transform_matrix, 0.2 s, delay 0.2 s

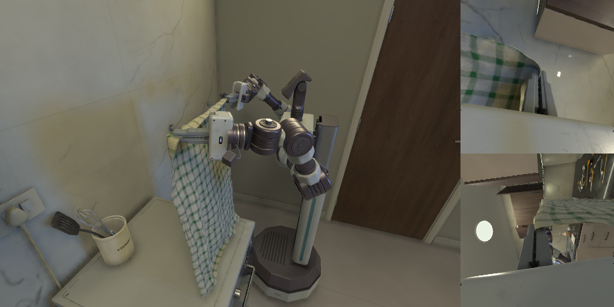R 302 405 1469, 11 99 9, 17 7 -98, 2. L 297 785 1483, 88 46 9, -8 -6 100, 2. Camera 15 1168 1683, 30 -83 -48, -94 -33 -1
right matrix: 0.980 0.165 0.110 0.302 -0.123 0.073 0.990 0.405 0.156 -0.984 0.092 1.469; gripper: 0.002
left matrix: -0.467 -0.075 0.881 0.297 0.884 -0.056 0.464 0.785 0.015 0.996 0.093 1.483; gripper: 0.002

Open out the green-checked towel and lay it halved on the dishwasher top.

right matrix: 0.978 0.090 0.188 0.380 -0.193 0.053 0.980 0.405 0.078 -0.995 0.069 1.432; gripper: 0.000
left matrix: -0.474 -0.021 0.880 0.374 0.880 -0.020 0.474 0.784 0.008 1.000 0.028 1.445; gripper: 0.006
